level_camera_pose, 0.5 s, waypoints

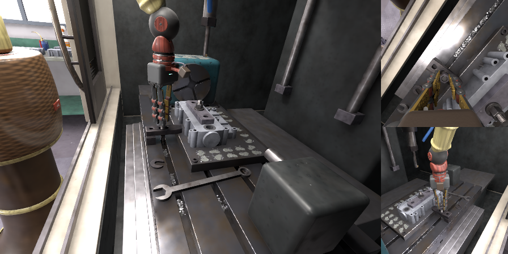R -72 269 567, 0 100 0, 55 0 83, 24. Camera 359, 4 47 88, 100 -8 0
R482567392500600500555500583024

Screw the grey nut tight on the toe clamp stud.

R482567392500600500571500570017
